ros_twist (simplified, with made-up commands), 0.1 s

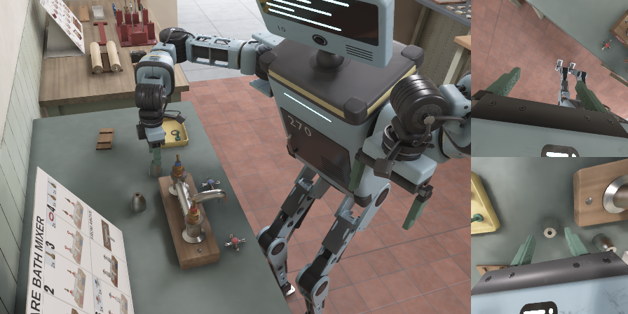R 456 -312 74, 0 0 -100, 29 96 0, 59. L 339 351 342, 0 0 -100, 0 -100 0, 110. Base. Camera 900 587 850, -51 -60 -62, -79 62 5

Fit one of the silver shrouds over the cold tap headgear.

right_twist: {linear: {x: 0.009, y: 0.001, z: -0.120}, angular: {x: 0.00, y: 0.00, z: 0.00}}
right_gripper: {position: 0.059}
left_twist: {linear: {x: 0.000, y: 0.000, z: 0.000}, angular: {x: 0.00, y: 0.00, z: 0.00}}
left_gripper: {position: 0.110}
cmd_vel: {linear: {x: 0.000, y: 0.000}, angular: {z: 0.00}}
